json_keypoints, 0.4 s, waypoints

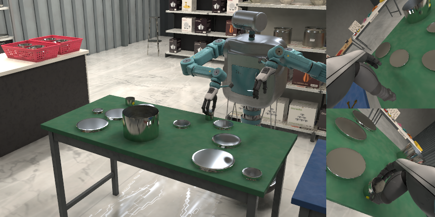R 534 -1 56, 0 0 -100, 100 0 0, 48, tips 15 14 124, 21 76 126, 4 77 125. L 534 300 229, 0 0 -100, -100 0 0, 87, tips 15 4 125, 21 -98 126, 4 -98 125. Base. Camera 2128 1047 803, -70 -62 -36, -66 75 -1
{"right": {"points": [534.2, -0.9, 175.7, 500.6, -0.4, 55.6, 568.4, -0.7, 55.8], "thumb": [14.6, 13.9, 124.3], "index": [21.2, 76.0, 125.7], "middle": [4.1, 77.4, 124.8]}, "left": {"points": [533.4, 299.2, 349.2, 480.2, 299.9, 229.1, 587.0, 299.6, 229.2], "thumb": [15.1, 4.0, 124.6], "index": [21.2, -98.0, 125.7], "middle": [4.1, -97.7, 125.4]}, "base": [0.0, 0.0, 0.000]}

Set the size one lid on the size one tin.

{"right": {"points": [535.0, -0.9, 158.5, 508.7, -0.4, 38.5, 561.8, -0.6, 38.6], "thumb": [14.6, 20.6, 124.2], "index": [20.8, 70.1, 124.3], "middle": [4.1, 76.0, 124.2]}, "left": {"points": [533.5, 299.2, 349.2, 480.1, 299.9, 229.1, 587.2, 299.6, 229.2], "index": [21.2, -97.9, 125.9], "middle": [4.1, -97.5, 125.4]}, "base": [0.1, -0.1, 0.000]}
